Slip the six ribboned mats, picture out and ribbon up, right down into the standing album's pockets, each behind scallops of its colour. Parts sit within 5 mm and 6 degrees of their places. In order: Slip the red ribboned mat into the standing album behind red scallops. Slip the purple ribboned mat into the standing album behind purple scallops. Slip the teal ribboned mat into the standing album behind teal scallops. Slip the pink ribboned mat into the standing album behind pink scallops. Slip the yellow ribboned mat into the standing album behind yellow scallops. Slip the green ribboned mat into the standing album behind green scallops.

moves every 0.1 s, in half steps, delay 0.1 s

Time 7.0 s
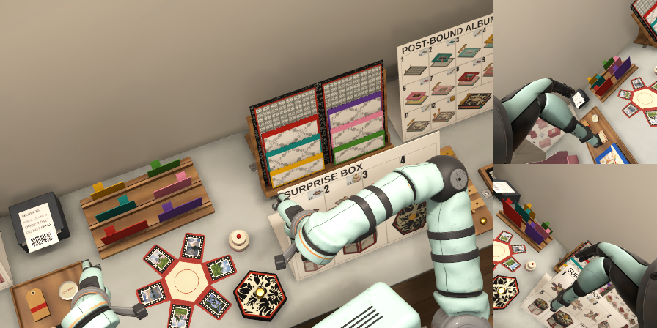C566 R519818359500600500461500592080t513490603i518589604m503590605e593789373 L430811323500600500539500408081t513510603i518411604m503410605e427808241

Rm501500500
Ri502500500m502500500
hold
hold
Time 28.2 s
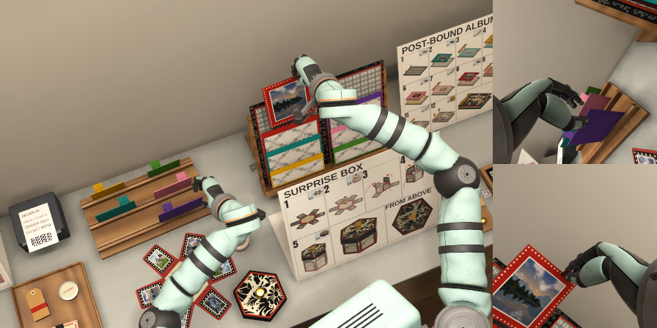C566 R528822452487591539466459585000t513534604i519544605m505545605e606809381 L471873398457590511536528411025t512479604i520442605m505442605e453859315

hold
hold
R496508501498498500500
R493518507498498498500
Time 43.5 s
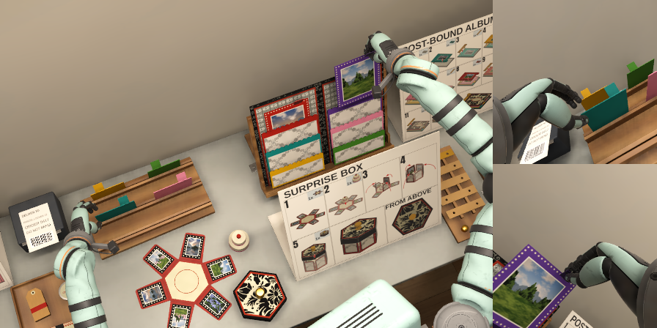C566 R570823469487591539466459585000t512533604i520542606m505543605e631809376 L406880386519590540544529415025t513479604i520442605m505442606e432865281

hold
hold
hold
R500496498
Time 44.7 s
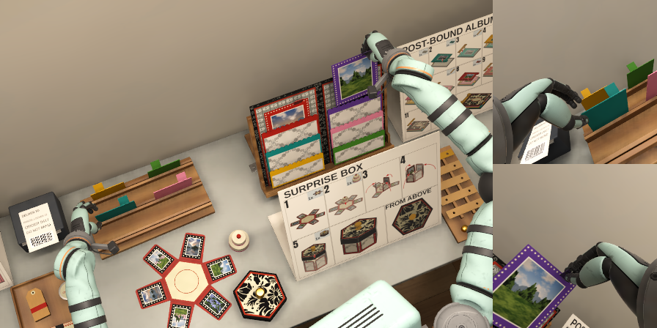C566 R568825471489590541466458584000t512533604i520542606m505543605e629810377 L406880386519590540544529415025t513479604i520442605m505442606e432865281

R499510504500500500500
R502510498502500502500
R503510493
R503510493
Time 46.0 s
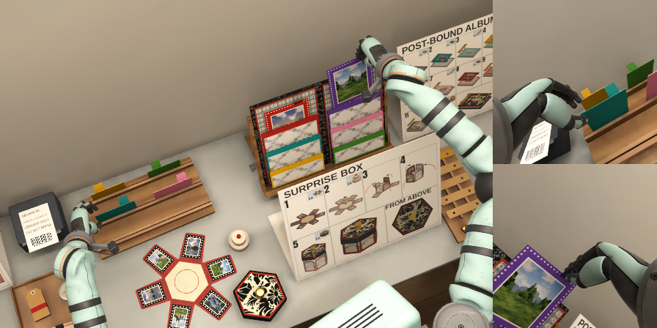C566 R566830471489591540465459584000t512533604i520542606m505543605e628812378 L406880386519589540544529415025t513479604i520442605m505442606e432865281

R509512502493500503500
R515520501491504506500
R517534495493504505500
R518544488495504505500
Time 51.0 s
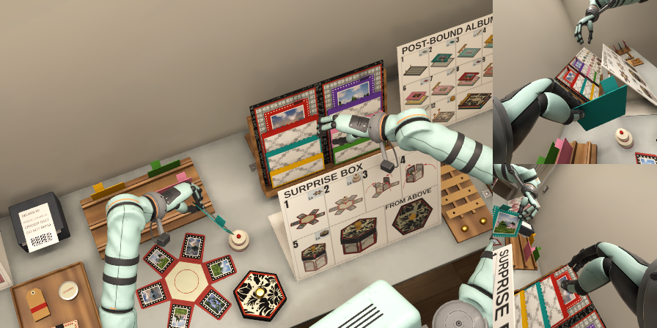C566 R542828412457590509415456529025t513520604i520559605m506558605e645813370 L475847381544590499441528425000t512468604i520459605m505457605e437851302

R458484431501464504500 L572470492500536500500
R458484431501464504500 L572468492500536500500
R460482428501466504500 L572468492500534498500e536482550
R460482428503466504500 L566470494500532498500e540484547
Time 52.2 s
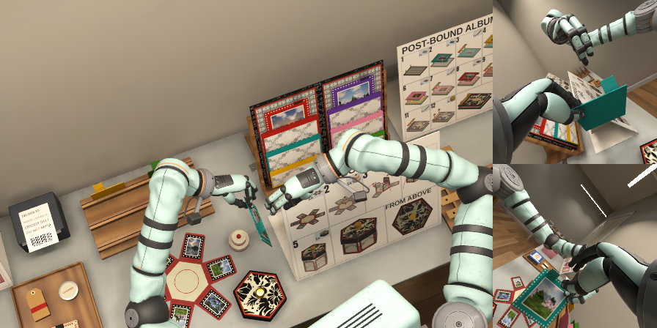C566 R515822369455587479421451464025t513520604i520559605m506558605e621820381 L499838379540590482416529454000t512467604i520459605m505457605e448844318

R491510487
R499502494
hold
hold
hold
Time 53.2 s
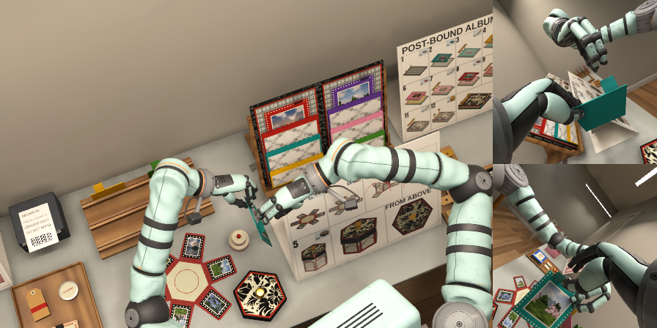C566 R511826366457589482420454462020t513523604i520556605m506555605e617820382 L500838379540590482416529454000t512467604i520459605m505457605e448844318

R479524486509506494500i500495500
R486522490506502497500t500503500i500495500m500495500
R495512495t500504500i500495500m500495500
R500502498t500504500i500495500m500495500
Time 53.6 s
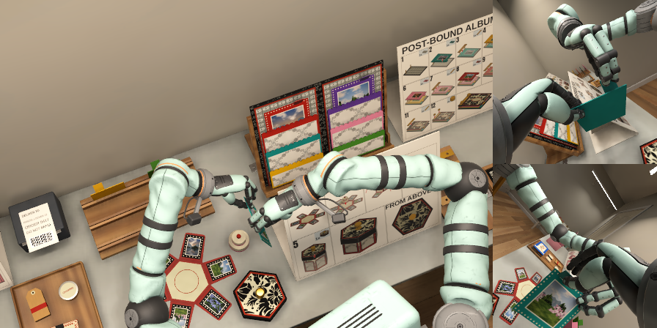C566 R507832364461592490416460463010t513527604i520550605m506550605e613817382 L499838379540590482416529454000t512467604i520459605m505457605e448844318

Rt500504500i500495500m500495500
Rt500504500i500495500m500495500
Rt500504500i500496500m500496500
hold
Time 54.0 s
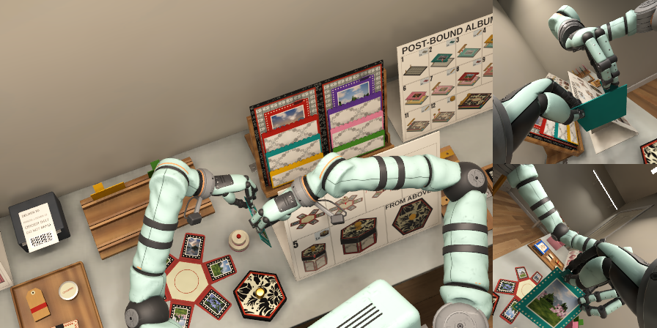C566 R507832364461592491416461463001t513531604i520545606m506544605e613818382 L500838379540590482416529454000t512467604i520459605m505457605e448844318

Rt500504499i499497499m499499499
Rt500508497i499496498m499497498
Rt501511496i499495498m499495497
Rt501510496i499495498 Lt503488496
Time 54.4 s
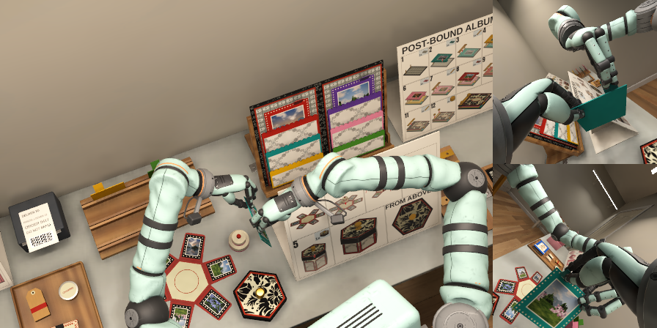C566 R507832364461592491416461463000t513533604i520543606m505543605e613818382 L499838379540590482416529454000t512467604i520458605m505457605e448844318

Rt501511496i498494498m500494497 Lt502491497i499501499m500503498
Rt501510496 Lt501497499i500501500m500501499
L500494498t500501500i500499500m500499500
Lt500501500m500499500
L500492498t500501500i500497501m500498500
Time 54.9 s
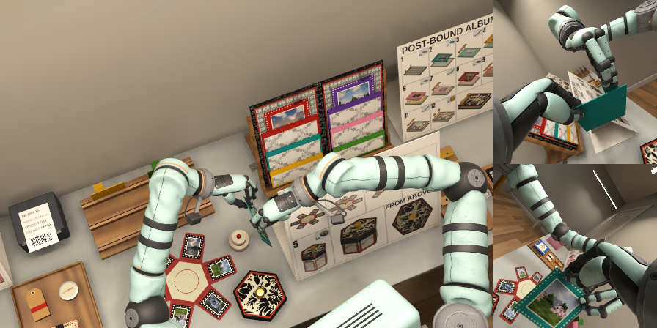C566 R507832364461592491416461463000t513533604i520542606m506543605e613818382 L499838379540590482416529454000t512469604i520458605m505456605e448843318

L494480501t500502499i501495501m500497500
L484466503t500505499i501491500m500494500
L470456502t501511500i500488499m500489500
R504498499 L455452498i500485500m500489501
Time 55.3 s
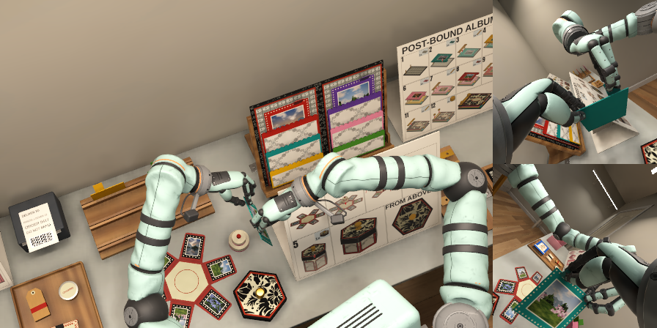C566 R507832364461592491416461463000t513533604i519542606m506542605e613818382 L497833380540590482416529454007t512472604i520454606m505451605e447838319

R515500503500502500500 L433468492500494500500t501505501i500490500
R527502511500504500500 L420492487500484500500m500497500
R512506522498514500500 L429514493500474500500
R492508532498524500500e506486497 L448528506500468500500
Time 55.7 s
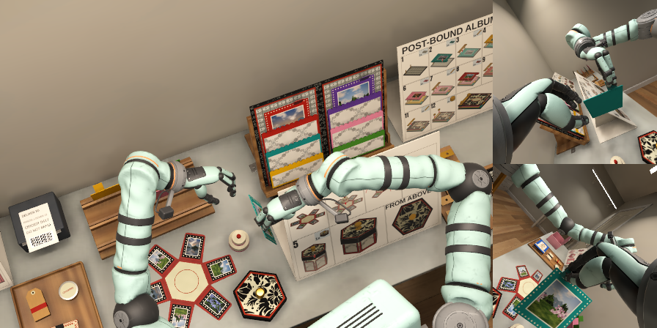C566 R510833366461592491415460465000t513533604i519542606m506542605e616818382 L483828379542590485419529449025t513480605i520442606m505442606e442835315

R477508537498532500500e493476497 L459534512500466500500
R471506538498536500500 L466536513500466500500
R477506541500536502500 L468536514500466500500
R486506545500534502500 L468536514500466502500
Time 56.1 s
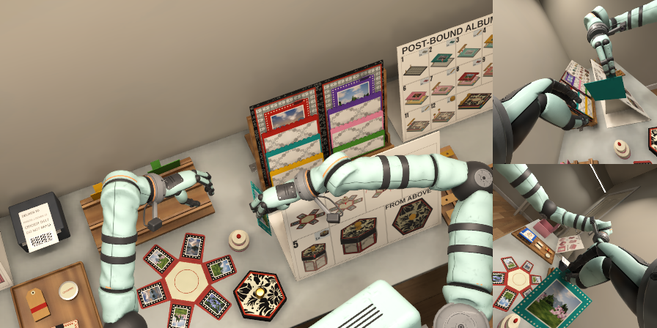C566 R505835375460591499409460488000t513533604i519542606m506542605e616813381 L472837382545589497437529428025t513479605i520442606m505442605e437843306

R497504549498534502500 L470534514500466502500
R503504548498534502500 L472534513502466500500
R504504542500530502500 L470536514502464500500
R504502532500522500500 L470536514500464500500
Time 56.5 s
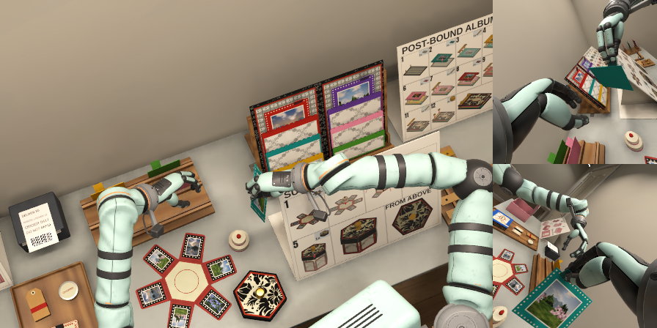C566 R504837386459591508410459512000t513533604i519542606m506542605e616811380 L465845386544590509458529414025t513479605i520442606m505442605e434850299

R504500522500516500500 L470534514500466500500
R506500519500514500500 L470534514500466502500e501530484
R509500527500518502500 L470534514500466502500
R511502537500524502500 L470536514500466500500
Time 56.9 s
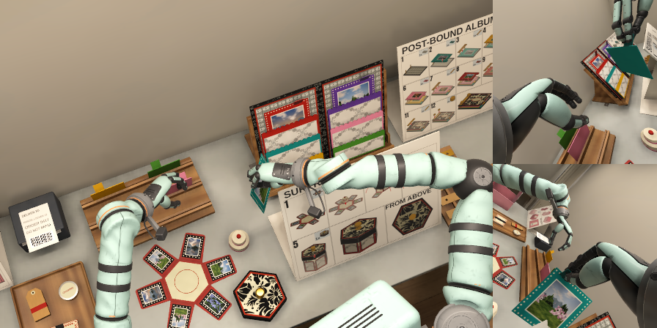C566 R504838392460591513412458523000t513533604i519542606m506542605e616811380 L458854390540590520482529406025t513479605i520442606m505442605e434855295

R515502546498530500500 L470534514500464500500
R518502552498534500500 L470534514500464502500
R520502551500534500500 L472534513502466502500
R522502551500534502500 L472536515502466500500
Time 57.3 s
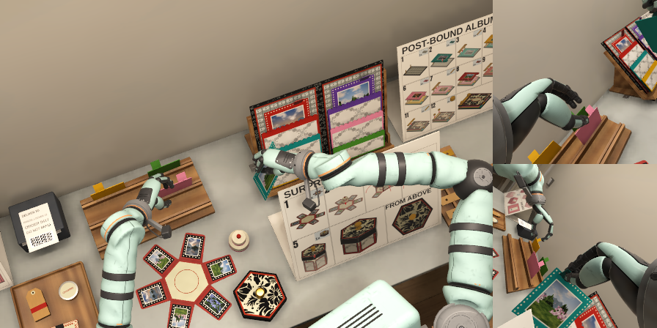C566 R507839402463591519419458541000t513533604i519542606m506542605e617812381 L451861394534590528504528404025t513479605i520442606m505442605e434858292

R524500552498536502500 L471538518500464500500
R526498552498536500500e490492500 L473540517500464502500
R528496550500534500500e492492500 L475546519500466502500
R530496549500536500500 L479548520500470500500
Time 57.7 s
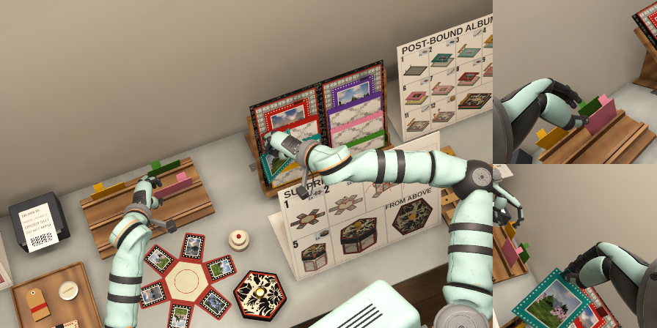C566 R513840416469591528435458564000t513533604i519542606m506542605e616811381 L443872399524590537532529410025t513479605i520442606m505442605e437865292

R530496551498536500500 L489542518500480500500
R529496554498534502500 L499532515500488502500
R525502556500532502500 L501516506
R521508555500530500500
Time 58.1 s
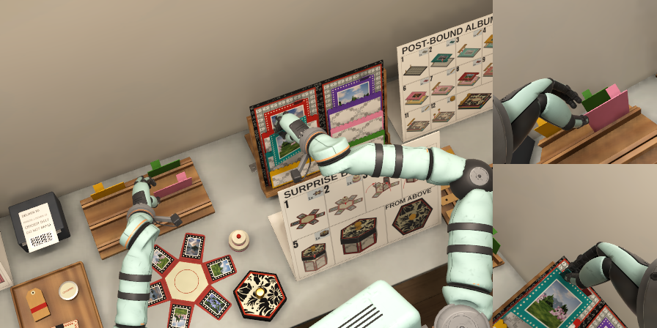C566 R518840426475591533452459577000t513533604i519542606m506542605e615811381 L441880402519590540544529415025t513479605i520442606m505442605e440868293

R509510545500520500500
R500512533500510500500
R499506515
R500500502
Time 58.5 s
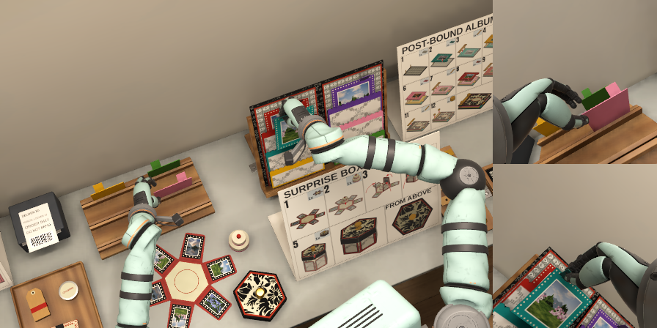C566 R521842437481591536465459584000t513533604i519542606m506542605e610814382 L441881403519590540544529415025t513479605i520442606m505442605e440869293

hold
hold
R498504509499502504500
R496512519496502509500
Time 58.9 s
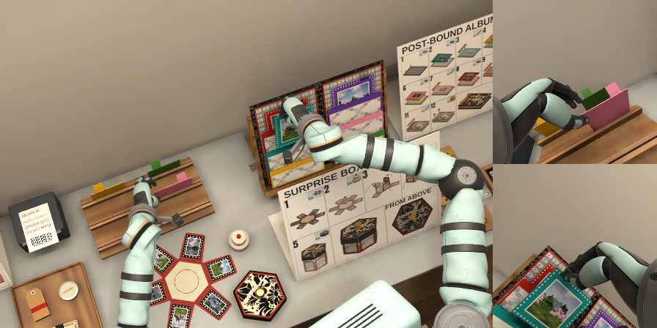C566 R521843438481591536465459584000t513533604i519542606m506542605e609815382 L441880403518590540544529415025t513479605i520442606m505442605e440868293

R496514519495502507500
R496512513 L502496500
R499510504
R502508498504500501500
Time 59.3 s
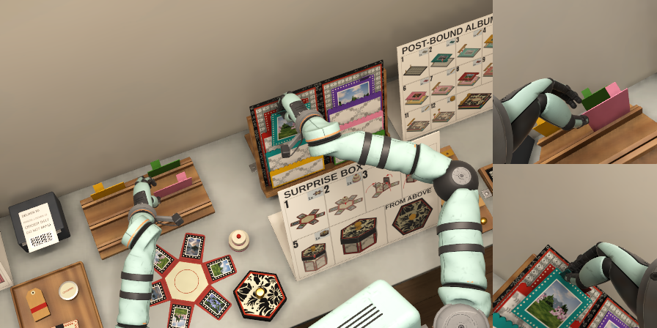C566 R519846442478591534468460586000t513533604i519542606m506542605e608817382 L441881403519590540544529415025t513479605i520442606m505442605e440868293

R503510493
R505512493500500502500
R510508498498500500500
R515502501498500498500
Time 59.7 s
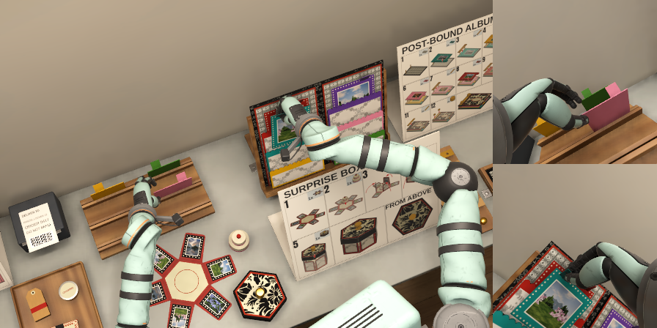C566 R520850442477591535468459586000t513533604i519542606m506542605e609819382 L441881403519590540544529415025t513479605i520442606m505442605e440868293

R510498500e502494500
hold
hold
hold
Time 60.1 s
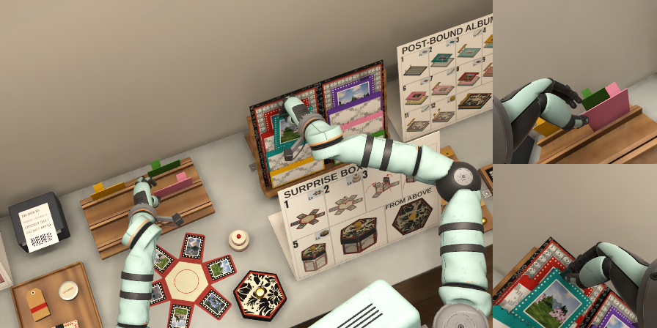C566 R521850442477591534468460586000t513533604i519542606m506542605e610818382 L441881403519590540544529415025t513479605i520442606m505442605e440869294

hold
hold
R504496499
hold
hold
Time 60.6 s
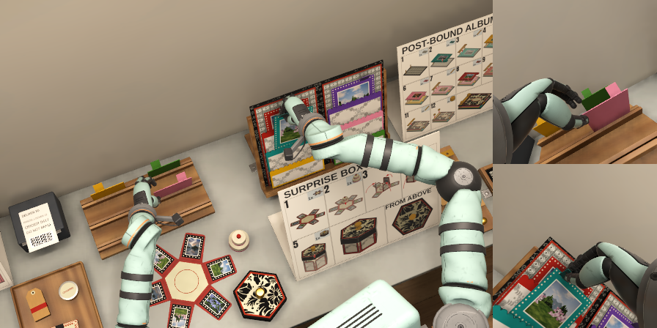C566 R521850442478591534468460586000t513533604i519542606m506542605e610818382 L441880403519590540544529415025t513479605i520442606m505442605e440869294

hold
R502500498500500498500
R499502496501500496500t501511496i499496498m499495498
R495508493500500492500
R492516491500498490500
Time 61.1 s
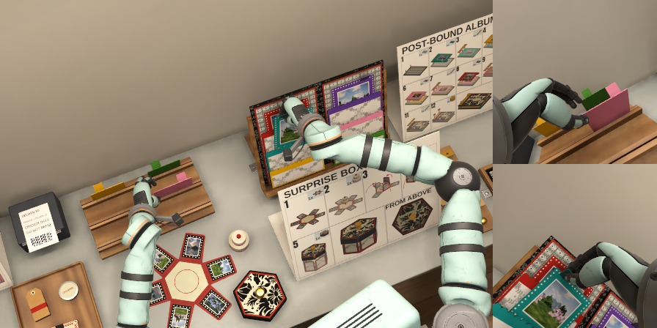C566 R521851442480592534467461586000t513533604i520543606m506542605e610818382 L441880403519590540544529415025t513479605i520442606m505442605e440869294

R491528485500496490500
R494538481498496490500
R500542480499496494500
R504542481
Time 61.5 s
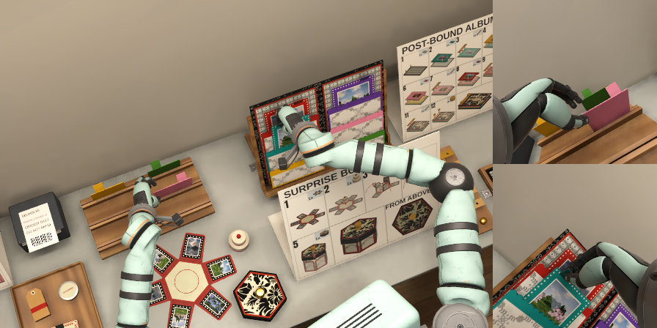C566 R520860438486593533462464585000t513533604i520543605m506542605e607821383 L441881403519590540544529415025t513479605i520442606m505442605e440869294

R505532485
R504520489
R502508491
hold
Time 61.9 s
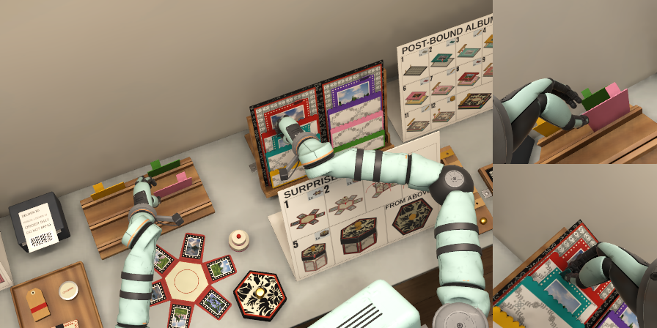C566 R520865436486593533461464585000t513533604i520543605m506542605e608824383 L441880403519590540544529415025t513479605i520442606m505442605e440869294

hold
hold
L503508504t500493500i500506500m500505501
L504518509m500505501
L506522511t500493500i500507500m500505500
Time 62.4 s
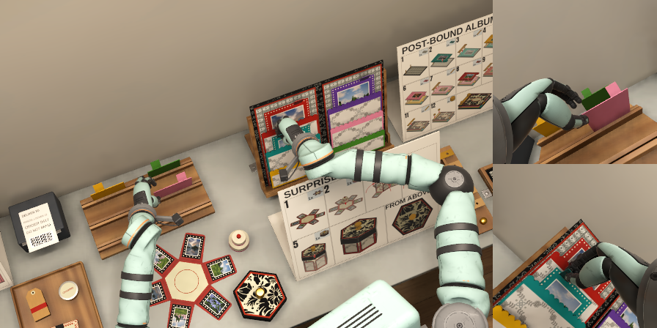C566 R520865436486593533461464585000t513533604i520543605m506542605e608824383 L441882403519590540544529415023t513478605i520443606m505443605e441869294

L506522511t500494499i500507499m500506499
L506518509t500494499i500507499m500506499
L505514507t500495500i500506500m500505500
L505508503i500505500m500505500
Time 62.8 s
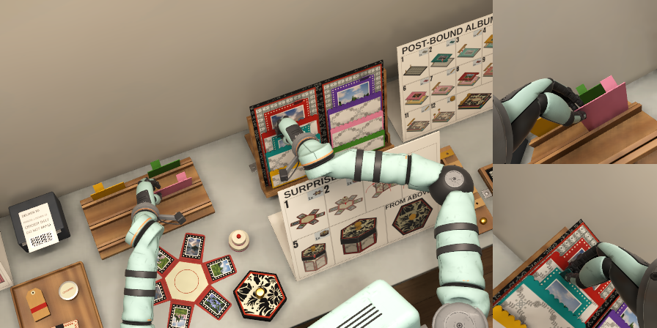C566 R520865436486593533461464585000t513533604i520543605m506542605e608824383 L442887406519590540544529415004t513469604i520453605m505451605e443871296

Lt500496500i500505500m500505500
Li500503500m500505500
Lt500496498i499502499m500501499
Lt500492497i498504498m500501498
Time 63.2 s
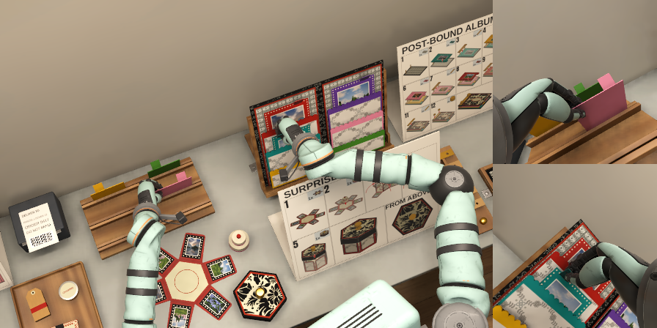C566 R520865436486593533461464585000t513533604i520543605m506542605e608824383 L442888407519590540544529415000t513467605i521456606m505456606e444871296

Lt501488495i498505497m500503497
Lt501489496
hold
Li499506498
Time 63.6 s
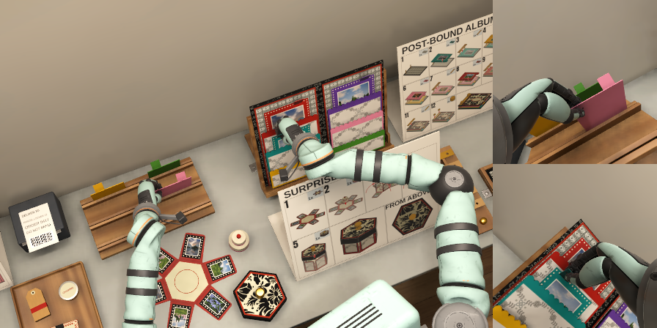C566 R520865436486593533461464585000t513533604i520543605m506542605e608824383 L442888407519590540544529415000t513466604i520456605m505455605e444871296

hold
Rt501508498i500496499m499496498 L502492498
Rt500503499i500499499m500498499 L503476495
R504498497t500499500i500501500m500501500 L506456491500502500500
R503498495t500499500m500501500 L508442486
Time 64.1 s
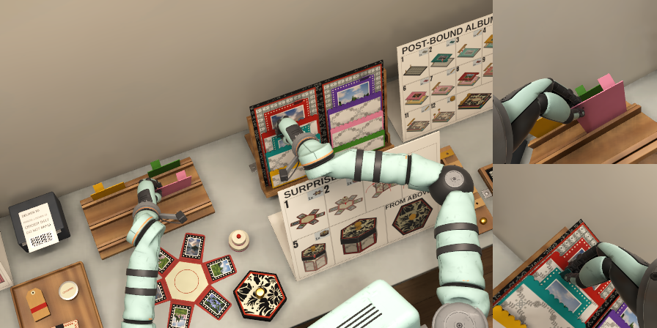C566 R520865436486593533461464585000t513533604i520543605m506543605e608824383 L442885406519590540544529415000t513466604i521456605m505455605e443870296

R503494495t500498500i500502500m500502500 L512434486500506500500
R504480491t500498500i500502500m500502500 L525436483500518500500
R505464485t500494500i499507500m500507500e504474497 L539444478500528500500
R505452475500492500500t500489500i500512500m500513500e514472497 L545456477500532498500
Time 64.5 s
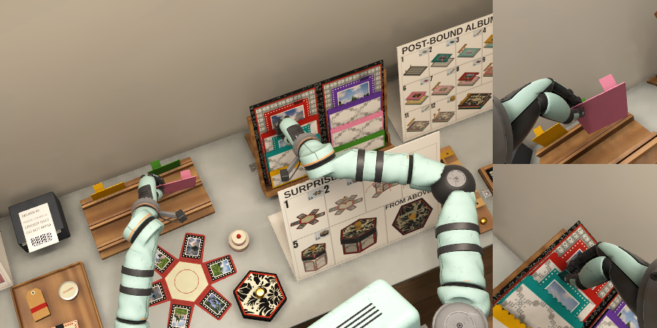C566 R521863435486593533461464585003t513530604i520546606m506546606e609823383 L446872403522590538536529411000t513466604i521456605m505455605e440866296

R505446462500482500500i500511500e526474495 L543464478500536498500
R504454455500472502500t500494500e533478494 L545470479500536500500
R501462451501466504500m499503500 L545468479500536500500
R500470449501464504500 L545470479498536498500
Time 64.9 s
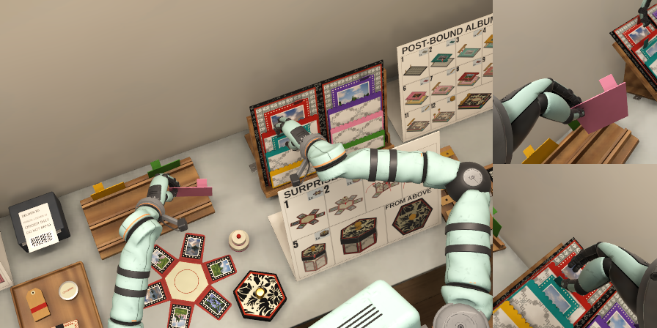C566 R521852425478593531446463576024t513521604i520558606m506558606e617816381 L457864398532590530508529405000t513466604i521456605m506455605e436861295

R499468449501464504500 L545468481500538498500
R499468449499464504500 L545468481500538500500
R499468449499464504500 L545470479500536500500
R499468449501464504500 L545468479500536498500
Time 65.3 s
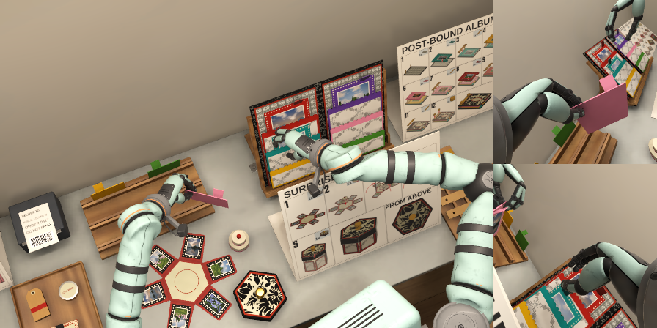C566 R520847416470592525431461561025t513520604i520558606m505558606e623814380 L466859394538590521485529405000t513466604i521456605m506455605e436858297

R499468449501464504500 L545468479500536498500t502490497
R499468449501464504500 L545470481500536500500
R497468450501462504500 L545470481500536500500
R497468450499462504500 L545468481500536500500
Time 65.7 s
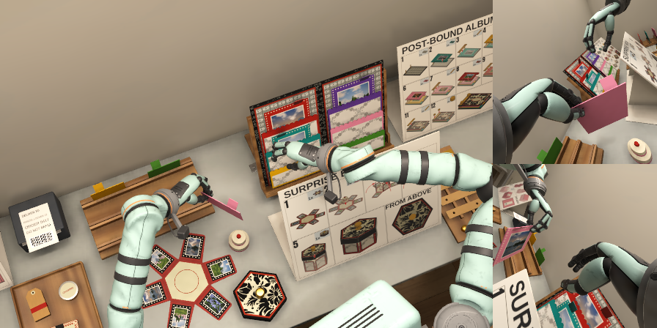C566 R519840405462591517418458540025t513520604i520558606m505558606e628811377 L476853389543590510460529413000t513466604i521456605m506455605e437854301

R497466450499464504500 L545468481500536500500
R499468449501464504500 L545468479500536498500
R496468448501464504500 L545470479500534498500
R496468448501464504500 L545470479500534500500
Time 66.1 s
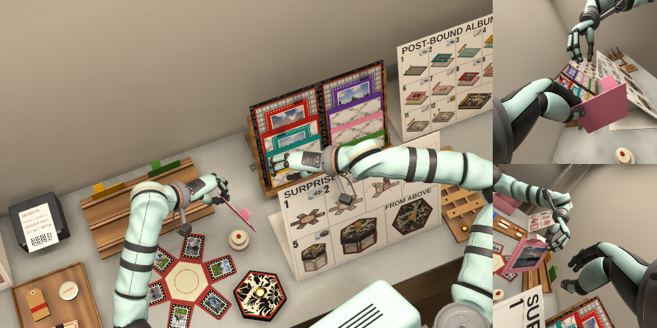C566 R518834394456590506412456516025t513520604i520558606m505558606e630809376 L486846385544590498438529427000t513465604i521456605m506455605e440850307

R496468448499462504500 L545468481498536500500
R497468450499462504500 L545468481498534500500
R497470450501464504500 L541472482500532500500
R494470448501464504500 L532478484500524500500
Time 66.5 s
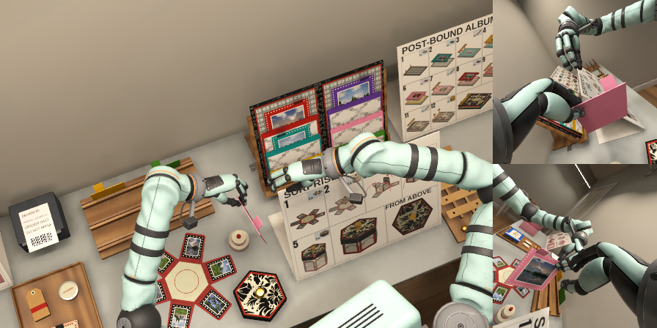C566 R518827383454588494412453492025t513520604i520558606m505558606e629813377 L496840381542590486421529445000t513465604i521456605m506455605e444845314

R492470449499464504500 L520482488500516500500
R490478449499464504500 L511490492
R487490452501468504500 L503496495500502500500
R485502462500478502500e471514510 L500498498
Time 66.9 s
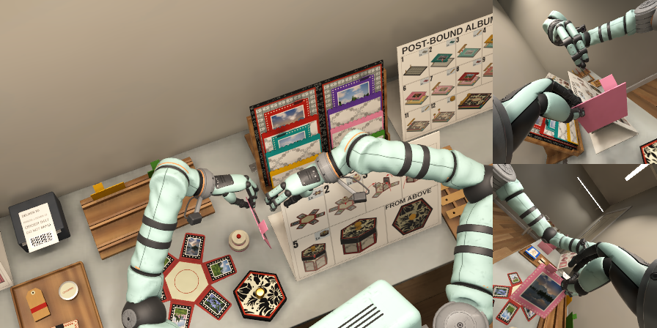C566 R515822370455587481420451466025t513520604i520558606m505558606e622818380 L500838379540590482416528454000t513465604i521456605m506455605e446842317

R485512474500488502500e479510506 Lt503490496i498506497
R491508487
R499500494500498500500
hold
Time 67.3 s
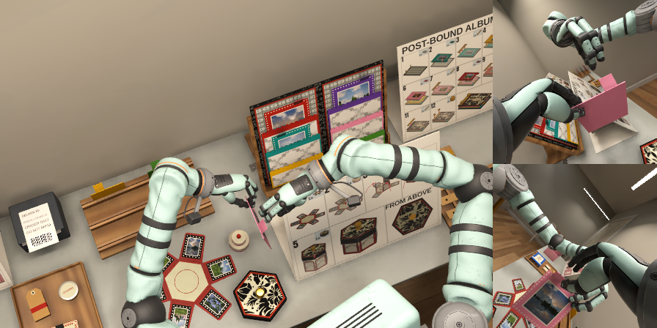C566 R513824367455587478422450462025t513520604i520558606m505558606e619819381 L499838379540590482416528454000t514465604i521456605m506455605e446842317

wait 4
R500498498
hold
hold
R493506493502504498500t500503500i500496500m500496500
